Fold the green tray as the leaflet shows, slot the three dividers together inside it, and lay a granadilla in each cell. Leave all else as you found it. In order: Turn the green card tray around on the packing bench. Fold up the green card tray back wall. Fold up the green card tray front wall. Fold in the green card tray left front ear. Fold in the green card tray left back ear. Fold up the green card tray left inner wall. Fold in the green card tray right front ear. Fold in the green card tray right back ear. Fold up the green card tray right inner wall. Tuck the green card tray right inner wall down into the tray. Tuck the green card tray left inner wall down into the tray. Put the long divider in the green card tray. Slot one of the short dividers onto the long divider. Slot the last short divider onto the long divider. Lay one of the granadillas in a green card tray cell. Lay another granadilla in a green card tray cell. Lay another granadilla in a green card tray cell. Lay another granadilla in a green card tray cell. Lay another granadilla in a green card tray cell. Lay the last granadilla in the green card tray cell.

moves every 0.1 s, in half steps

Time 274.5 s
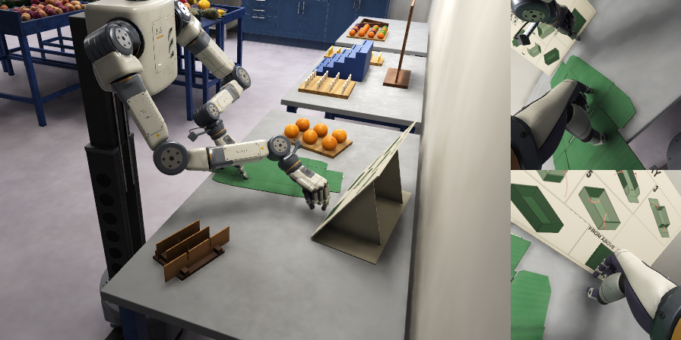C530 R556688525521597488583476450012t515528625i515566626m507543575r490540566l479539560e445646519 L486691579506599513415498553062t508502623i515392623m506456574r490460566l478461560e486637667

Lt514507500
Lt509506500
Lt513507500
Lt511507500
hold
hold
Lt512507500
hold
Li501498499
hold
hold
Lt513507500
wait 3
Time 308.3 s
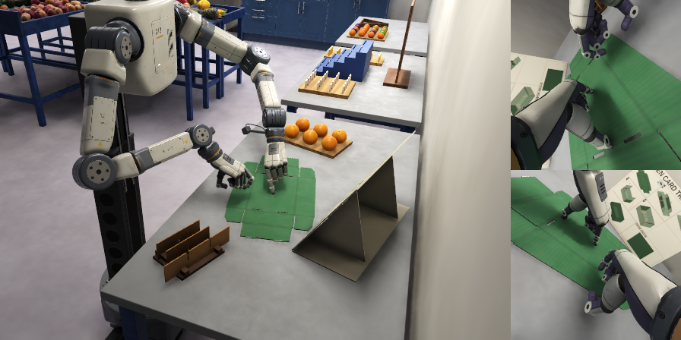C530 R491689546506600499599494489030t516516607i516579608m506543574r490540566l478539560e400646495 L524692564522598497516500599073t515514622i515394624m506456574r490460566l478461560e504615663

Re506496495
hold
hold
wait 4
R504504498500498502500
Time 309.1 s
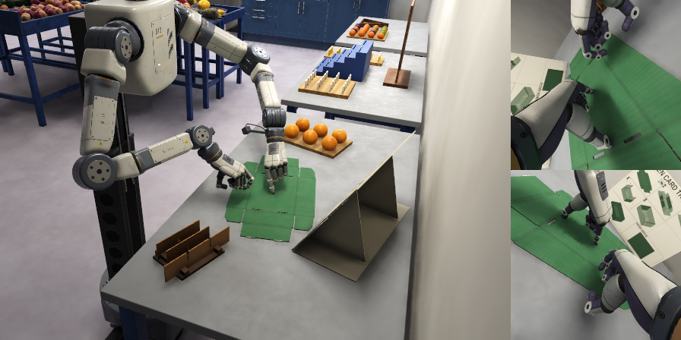C530 R491689546506600499599494489030t516516607i516579608m506543574r490540566l478539560e400645494 L524691564522598497516500599073t515514622i515394624m506456574r490460566l478461560e504615663

R508518497500490502500
R510534497500484500500
R508540497500486500500
R506534499
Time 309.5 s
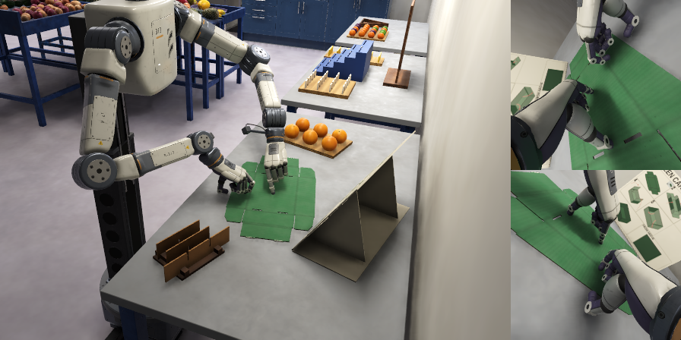C530 R491694545505600499600495497030t516516607i516579608m506543574r490540566l478539560e401644492 L524691564522598497516500599073t515514622i515394624m506456574r490460566l478461560e504615663

R512520499
R518512498
R526512495t501499500
R526510495500500498500 Li504506502
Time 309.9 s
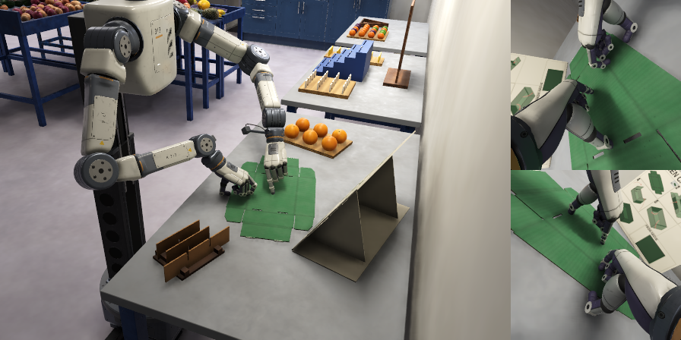C530 R494695546505600500600495498030t515516607i516578607m506543574r490540566l478539560e403645493 L524692564522597496516500599073t514514622i515394624m506456574r490460566l478461560e504615663

R519508494500500486500
R515506494499500474500
R509504495498500464500t501503499
R509502495498502462500t500504499
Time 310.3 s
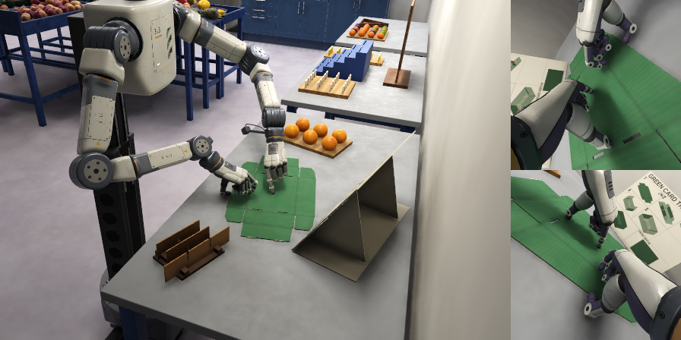C530 R495694545518598499598482498034t516512608i516579608m506543574r490540566l478539560e398645494 L524691564522597496516500599073t514514622i515394623m506456574r490460566l478461560e504615663

R509498495500502464500
R510496497500500466500t500505499
R510492497499500476500
R506488499t501505499
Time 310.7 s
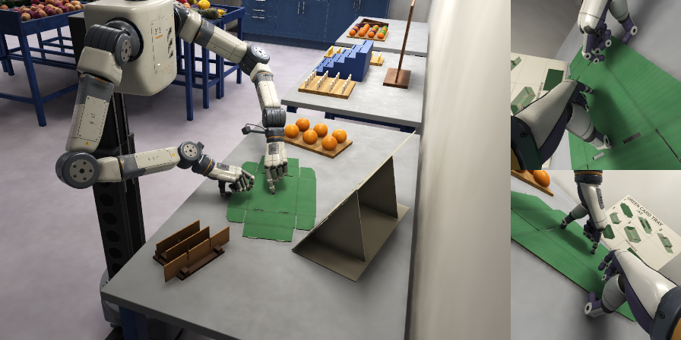C530 R495692545537593499593463498032t516514608i516579608m506543574r490540566l478539560e388646497 L524691564522597496516500599073t514514622i515394623m506456574r490460566l478461560e504615663

R510482499
R512478499e509494489
R516472498500500500500t501504498 Li505507502
R520468496500500502500 Li505508502
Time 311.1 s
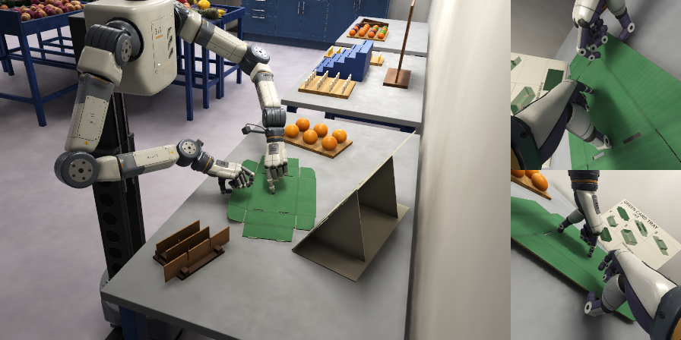C530 R495689545538592499592462498031t516515608i516579608m506543574r490540566l478539560e388645496 L525691564522598496516500599073t514514622i515394623m506456574r490460566l478461560e504615663

R528464495500500504500 Li504509503
R536462496501500506500 Li504510503
R548462495501500506500 Li504512504
R556468494501502508500t499503498 Li504513504
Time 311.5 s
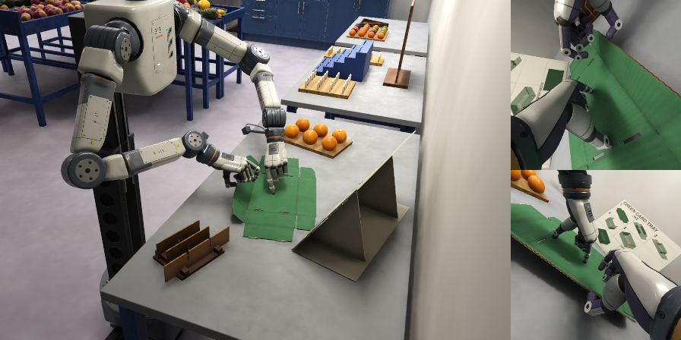C530 R500682544535594499594465499030t516516607i516579608m506543574r490540566l478539560e395644493 L525691564522597496516501599073t514514622i515395623m506456574r490460566l478461560e504615663

R563480491501502512500 Li504514504
R565492491502500514500
R565504491502500516500 Li505513503
R561516489500500516500
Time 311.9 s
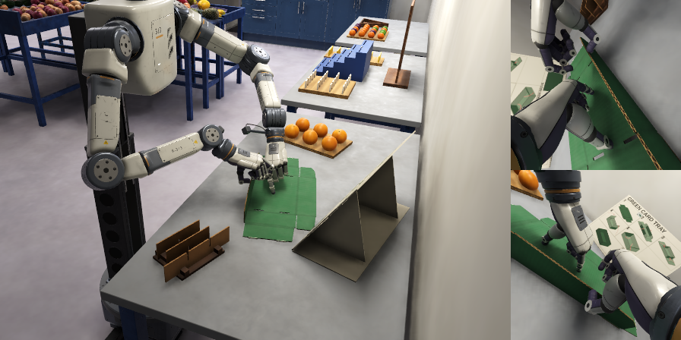C530 R510679543527596500596473498028t516518606i516579608m506543574r490540566l478539560e408644493 L525691564522597495516501599072t514514622i515396624m506456574r490460566l478461560e504615663

R557526489500500514500t500499500
R549532490499500510500
R539534491501500506500t500498500
R530532495
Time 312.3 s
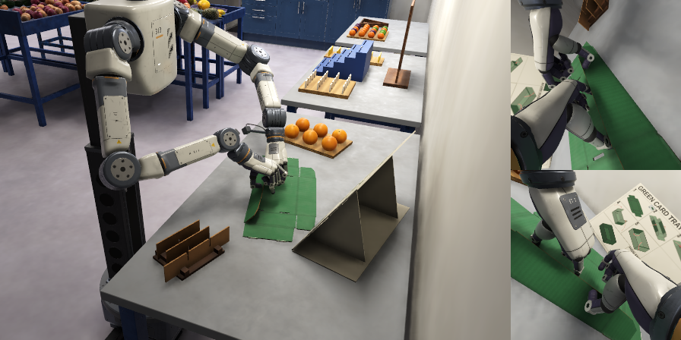C530 R519684542520598499598480498028t516518606i516579608m506543574r490540566l478539560e417645495 L524691564522598495516502599072t514514622i516397624m506456574r490460566l478461560e504615663

R518524496t499498500
Rt499498500
Rt500498500 Li504511503
hold
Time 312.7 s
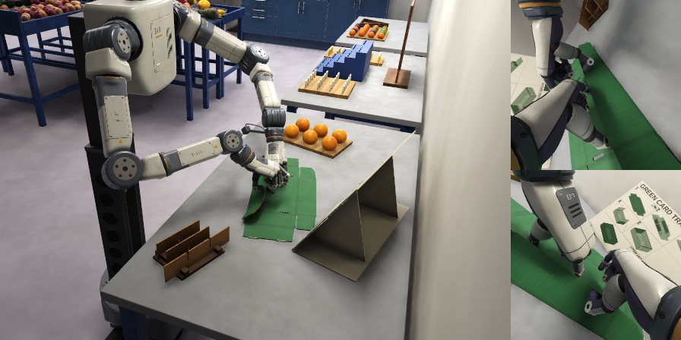C530 R520685542519598500598481498030t515516607i516579608m506543574r490540566l478539560e418645496 L524691564522597495516502599071t514513622i516398625m506456574r490460566l478461560e504615663

Rt500498500 Li503511503
R506516495t500501500i500496500
R506508495t500502500i500498500e502498496
R506496495t501509499i501492498m500500498r500500498l501500498e503496492
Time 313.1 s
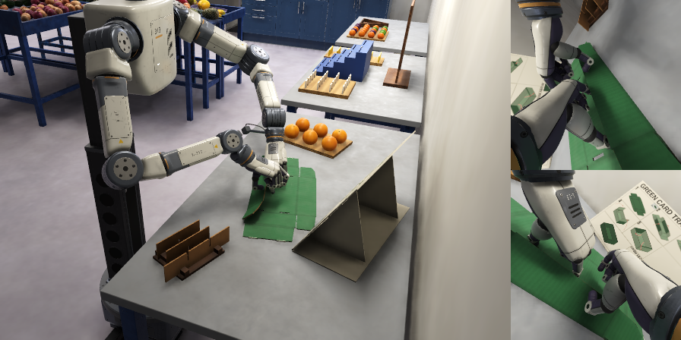C530 R520685542519598499598481498028t516517607i516576608m506543574r490540566l478539560e419645495 L524691564522597495516502599070t514513622i516398625m506456574r490460566l478461560e504615663

R507478495t501517496i502485495m500500497r500500497l501500497e507492491
R511458495t502520495i503484494m500500497r500500497e511490491
R533444492501500506500t501497500i499505502m500500502r500500502l500500502e541482491
R561442487500500514500t501487503m500500502r500500502l500500502
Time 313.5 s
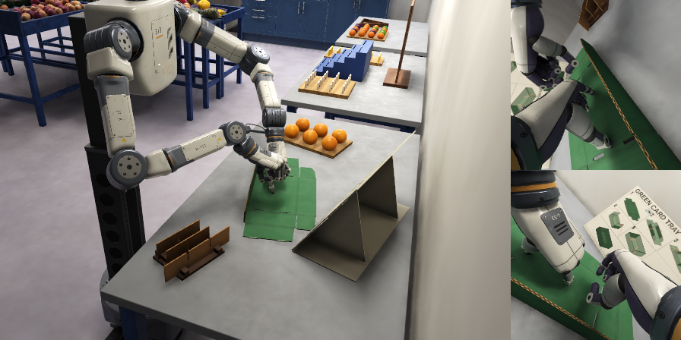C530 R524676541517599499599483498013t517527605i518567606m506543573r490540565l479539559e422643493 L524691564522598495516502599070t514513622i516398625m506456574r490460566l478461560e504615664

R596458479501500522500t499488503i498511504m500500502r500500502
R620484474501498528500
R628510473501498530500 Li502510502
R620528474501498526500
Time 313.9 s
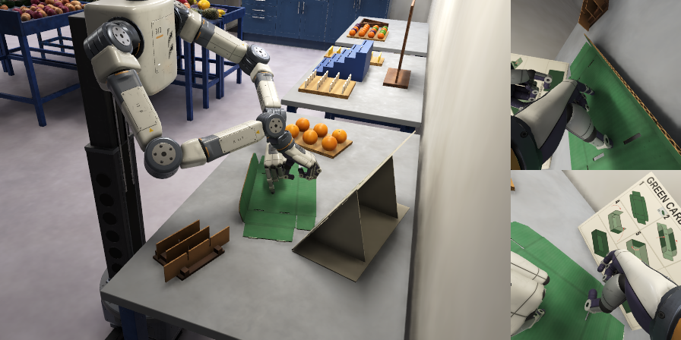C530 R545673536499600500600501499025t517519607i516574608m506543574r490540566l479539559e445636498 L524691564521598495517502599071t514513622i516398625m506456574r490460566l478461560e504615664

R581556483500498518500
R541578489
R510582497
R502566498
